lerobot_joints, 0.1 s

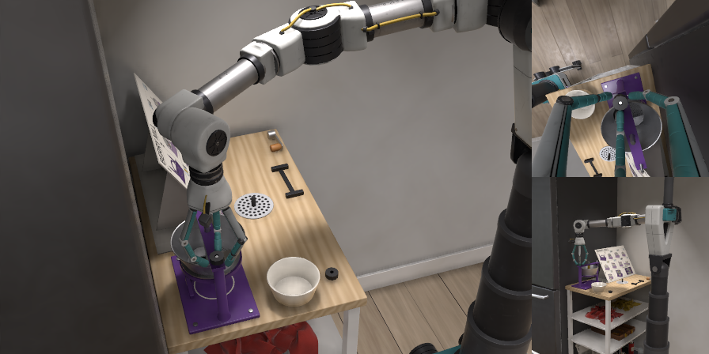R joints 83 14 -89 44 -94 84 -101, 692 -64 189, 0 0 -100, 66 -75 0, 36, tips 0 -25 199, 21 12 199, -21 12 199. Torso joints 525. Base. Camera 857 849 1109, -23 -75 -62, -95 32 -4
{"j1.pos": 83.0, "j2.pos": 14.4, "j3.pos": -89.1, "j4.pos": 44.1, "j5.pos": -94.3, "j6.pos": 84.5, "j7.pos": -101.3, "grip.pos": 21, "thumb_x.pos": 0.0, "thumb_y.pos": -24.7, "thumb_z.pos": 199.3, "index_x.pos": 21.2, "index_y.pos": 12.5, "index_z.pos": 199.3, "middle_x.pos": -21.4, "middle_y.pos": 12.2, "middle_z.pos": 199.2, "t1.pos": 525.2, "forward.pos": 0.0, "left.pos": 0.0, "turn_left.pos": 0.0}

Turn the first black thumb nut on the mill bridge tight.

{"j1.pos": 83.2, "j2.pos": 14.4, "j3.pos": -89.5, "j4.pos": 44.1, "j5.pos": -93.9, "j6.pos": 84.4, "j7.pos": -139.3, "grip.pos": 21, "thumb_x.pos": 0.0, "thumb_y.pos": -24.1, "thumb_z.pos": 199.5, "index_x.pos": 20.9, "index_y.pos": 12.2, "index_z.pos": 199.2, "middle_x.pos": -21.5, "middle_y.pos": 12.1, "middle_z.pos": 199.1, "t1.pos": 525.2, "forward.pos": 0.0, "left.pos": 0.1, "turn_left.pos": 0.0}
